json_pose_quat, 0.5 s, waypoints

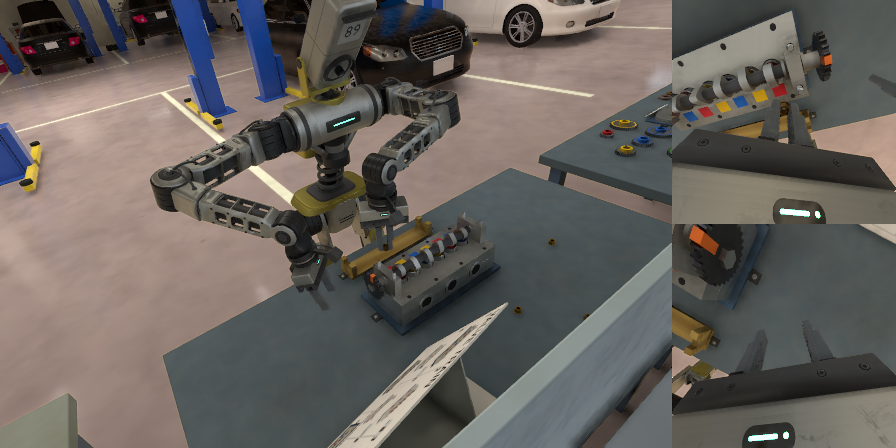R 422 -296 122, 18 18 -97, 70 -71 0, 50. L 427 -118 186, 0 0 -100, -50 -87 0, 12. Base. Camera 994 -536 758, -73 38 -57, 54 83 -14
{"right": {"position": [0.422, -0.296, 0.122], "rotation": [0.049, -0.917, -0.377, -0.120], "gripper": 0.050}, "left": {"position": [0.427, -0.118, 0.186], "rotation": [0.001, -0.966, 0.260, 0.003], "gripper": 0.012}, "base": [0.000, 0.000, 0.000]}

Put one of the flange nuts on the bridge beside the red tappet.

{"right": {"position": [0.422, -0.296, 0.123]}, "left": {"position": [0.435, -0.145, 0.194], "rotation": [0.000, -0.967, 0.255, -0.002], "gripper": 0.000}, "base": [0.000, 0.000, 0.001]}
